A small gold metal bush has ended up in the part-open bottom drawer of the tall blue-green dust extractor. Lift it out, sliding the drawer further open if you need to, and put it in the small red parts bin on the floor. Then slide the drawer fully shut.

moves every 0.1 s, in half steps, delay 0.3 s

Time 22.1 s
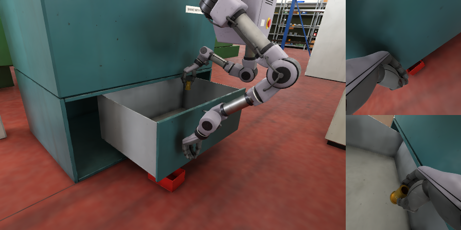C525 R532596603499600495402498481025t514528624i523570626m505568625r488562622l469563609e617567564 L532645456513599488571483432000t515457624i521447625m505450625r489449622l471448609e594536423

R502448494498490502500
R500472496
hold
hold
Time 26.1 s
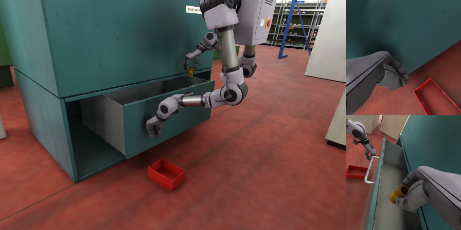C525 R534574600498600495405496468025t517528624i523570626m505567625r488562622l469563609e620564577 L485646501506600495572492431000t515457624i521447625m505450625r489449622l471448609e565564454

B488544501
B486551501
B485556501
B484559501
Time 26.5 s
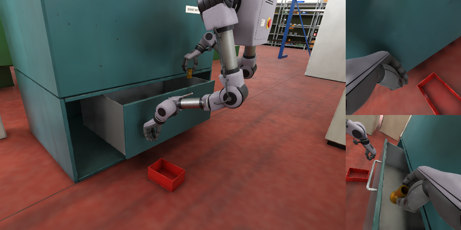C525 R530574590498600495405496468025t515528624i523570626m505568625r488562622l469563609e616563567 L481646490506600495572492431000t515457624i521447625m505450625r489449622l471448609e562564443

B482564502
B481566502
B482565501
B482566501
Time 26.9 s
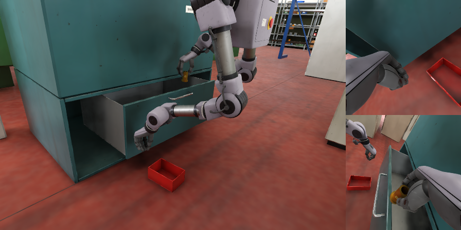C525 R521575566498600494406496467025t515528624i523570626m505568625r488562622l469563609e607564544 L473646466506600495573492432000t515457624i521447625m505450625r489449622l471448609e553564420

B483562502
B484560502
B485556501
B486550501
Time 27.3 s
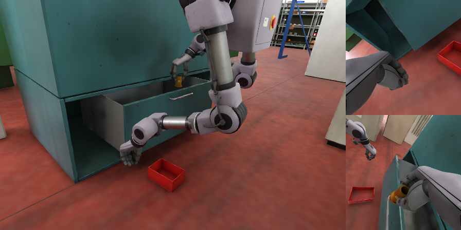C525 R511575537498600494406496467025t515528624i523570626m505568625r488562622l469563609e597564516 L463646436506600494573492432000t515457624i521447625m505450625r489449622l471448609e543564392

B488544501
B490535501
B492527500
B495519500
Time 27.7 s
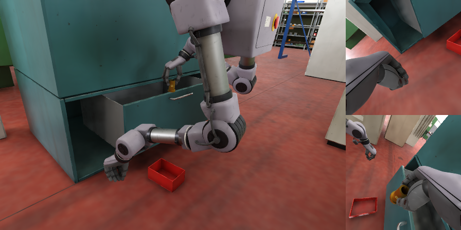C525 R501575512498600494406496466025t515528624i523570626m505568625r488562622l469563609e588564491 L454646412506600495573492432000t515457624i521447625m505450625r489449622l471448609e535564367

B498509500
hold
hold
hold
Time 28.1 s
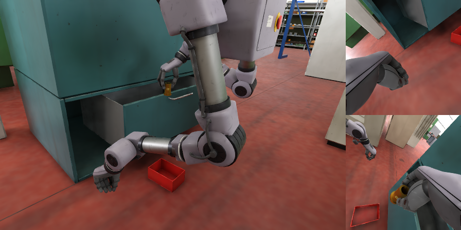C525 R497575500498600494406496466025t515528624i523570626m505568625r488562622l469563609e583564479 L450646399506600495573492432000t515457624i521447625m505450625r489449622l471448609e531564355

hold
hold
hold
hold
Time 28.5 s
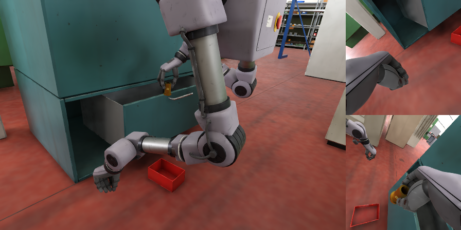C525 R497574501498600495406496466025t515528624i523570626m505568625r488562622l469563609e583564479 L450646400506600495573492432000t515457624i521447625m505450625r489449622l471448609e531564355

hold
hold
hold
R500504498 L500506498
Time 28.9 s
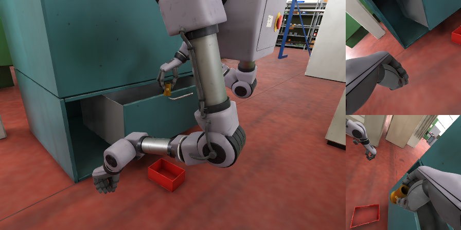C525 R497575500498600494406496466025t515528624i523570626m505568625r488562622l469563609e583564479 L450646399506600495573492432000t515457624i521447625m505450625r489449622l471448609e530564354

R500518500e500518500 L500520500e500518500
R500534502e500536502 L500536502e500536500
R500544502t507538483i498470488e498544500 L500546502e500544500
R500546500e500542496 L500548500e498542500
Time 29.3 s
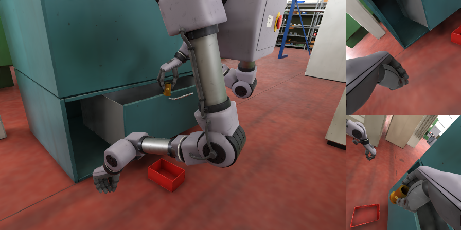C525 R497575500498600494406496466025t515528624i523570626m505568625r488562622l469563609e583564478 L450646399506600495573492432000t515457624i521447625m505450625r489449622l471448609e530564354

R500546500e500542496 L500546500e498542500
R498534500e498540504 L500534500e502540498
R498516500e498530510 L500518500e506530498
hold
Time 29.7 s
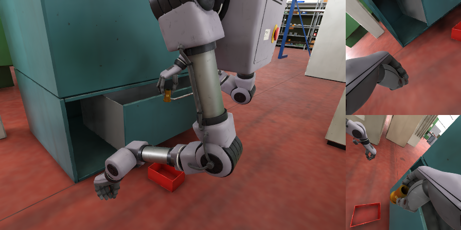C525 R497585500498600495406496466025t516528624i523570626m505568625r488562622l469563609e583572478 L450656400506600495573492432000t515457624i521447625m505450625r489449622l471448609e530573355

hold
hold
hold
R504524494500506500500
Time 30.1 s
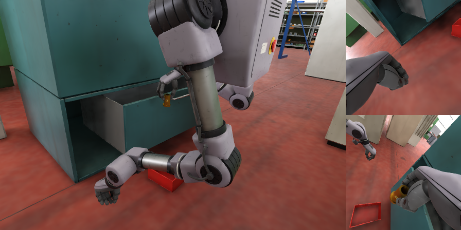C525 R497589500498600495406496466025t516528624i523570626m505568625r488562622l469563609e583578479 L450661400506600495573492432000t515457624i521447625m505450625r489449622l471448609e531579354

R509552488500514498500
R509572482500518498500t505538483 L500500498
R509580482502518498500
R511590484502518498500
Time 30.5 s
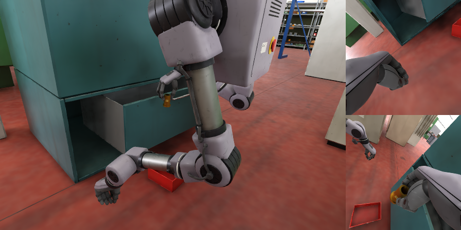C525 R497591500498600495405496468025t516528624i523570626m505568625r488562622l469563609e584579476 L450660400506600495573492432000t515457624i521447625m505450625r489449622l471448609e531579354

R509596486502518498500
R509600488502520498500
R509600488502520500500
R509598486502518500500
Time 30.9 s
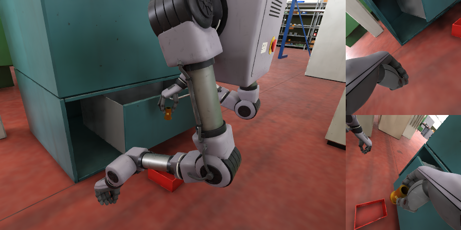C525 R499609496498600495402498481025t515528624i523570626m505568625r488562622l469563609e585581458 L450660399506600495573492432000t515457624i521447625m505450625r489449622l471448609e530579354

R507596488500518498500
R504600490500516498500
R504598492502514500500
R506596492502514500500
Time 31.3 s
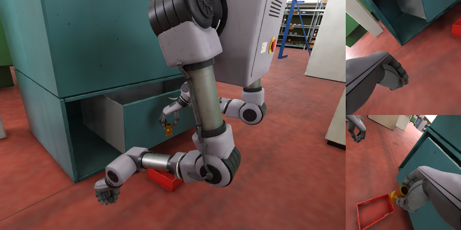C525 R501631493499600496400499495025t515528624i523570626m505568625r488562622l469563609e585581445 L450660400506600495573492432000t515457624i521447625m505450625r489449622l471448609e530579354

R506596490502516498500
R506590492502514498500
R502576492502512500500
R502564494500510500500
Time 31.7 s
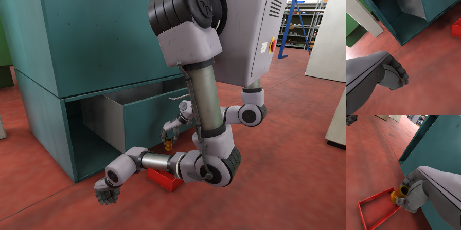C525 R502653491499600496400500507025t515528624i523570626m505568625r488562622l469563609e583581441 L449660400506600495573492432000t515457624i521447625m505450625r489449622l471448609e531579354

R502548496500508500500
R502526500
hold
hold
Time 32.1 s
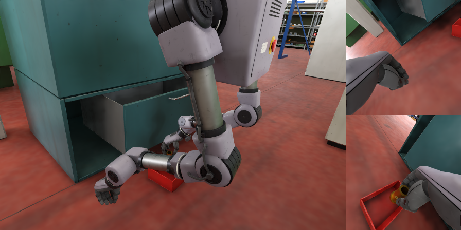C525 R504671489500600497401501516025t515528624i523570626m505568625r488562622l469563609e578582441 L450660400506600495573492432000t515457624i521447625m505450625r489449622l471448609e531579354

hold
R502520498500496500500t504538483m500490496
R504546494502492500500
R504562496502494500500
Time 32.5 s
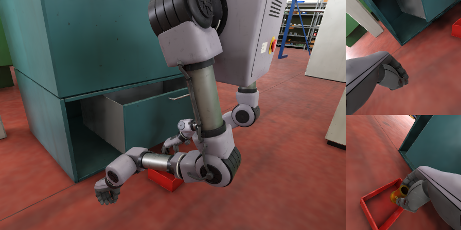C525 R504674489500600497402500518025t515528624i523570626m505568625r488562622l469563609e577582441 L450660400506600495573492432000t515457624i521447625m505450625r489449622l471448609e530579354

R502570498500496500500
R500570500
R500564500
R500552500t508537483m500488496
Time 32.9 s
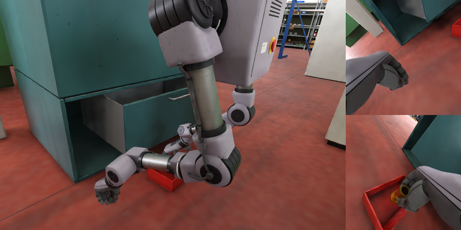C525 R505685488500600498401500514025t513528624i522570626m505568625r488562622l469563609e573583445 L450660400506600495573492432000t515457624i521447625m505450625r489449622l471448609e530579354

R502542500
R500532500
R500524502
R500512502
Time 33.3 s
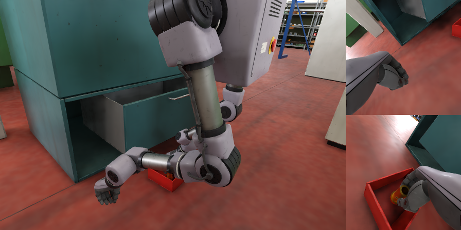C525 R505698488500600498401500513025t513528624i522570626m505568625r488562622l469563609e563584455 L449660400506600495573492432000t515457624i521447625m505450625r489449622l471448609e530579354

hold
hold
hold
Rt504520494i499484495m500494498
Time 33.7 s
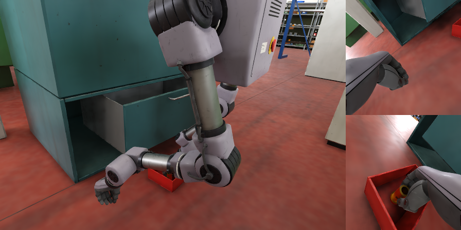C525 R505703488500600498401500513025t514528624i522570626m505568625r488562622l469563609e557583462 L449660400506600495573492432000t515457624i521447625m505450625r489449622l471448609e531579354

Rt500501500i500499500m500499500
Rt500499500i500501500m500501500r500501500l500501500
hold
Rt500501500i500501500m500501500r500502500l500502500
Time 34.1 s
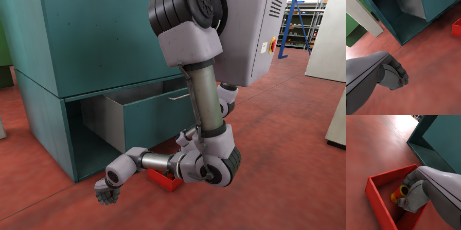C525 R505703488500600498401500513026t514527624i523570626m505568625r488562622l469563609e557583462 L450660400506600495573492432000t515457624i521447625m505450625r489449622l471448609e530579354

Rt500500499i500501500m500502500r500502500l500502500
Rt500496500i500505500m500505500r500505500l499505500
Rt501490500i501507500m500508500r499511500l498510500
Ri500505499r499511500l498511500
Rt501495500i500501499m500503500r499508500
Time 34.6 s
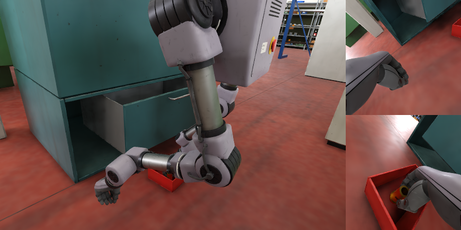C525 R505703488500600498401500513031t514525624i523572626m505570625r488564622l468565609e557583462 L450660400506600495573492432000t515457624i521447625m505450625r489449622l471448609e530579354

Rt501500500i500498500m500499500
Rt500501500m500499500
hold
hold
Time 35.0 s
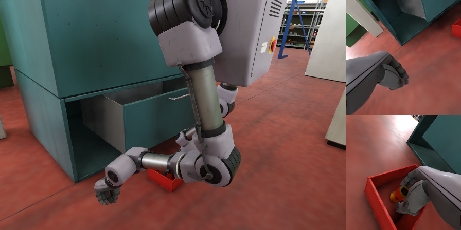C525 R505703488500600498401500513044t515517624i523577625m505577625r487576622l466577609e557583462 L450660400506600495573492432000t515457624i521447625m505450625r489449622l471448609e530579354

hold
R500498500
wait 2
R500490500
R500474500
R500454498
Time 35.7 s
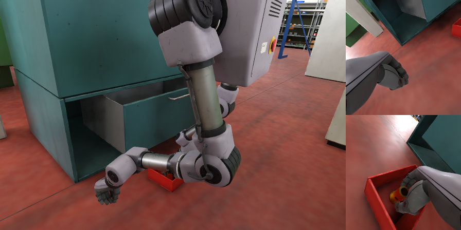C525 R505702488500600498401500513044t515517624i523576626m505576625r487576622l466577609e557583461 L450660400506600495573492432000t515457624i521447625m505450625r489449622l471448609e530579354

R502440496
R502428498
R500422500
R498420502
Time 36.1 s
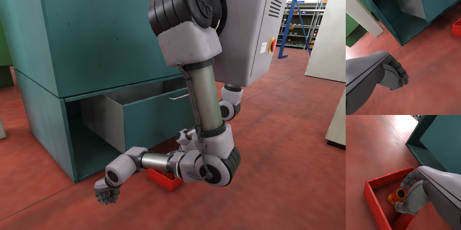C525 R505697489500600498401500513044t515517624i523576626m505576625r487576622l466577609e563584455 L449660400506600495573492432000t515457624i521447625m505450625r489449622l471448609e530579354

R498432502
R500452500
R500478498
hold
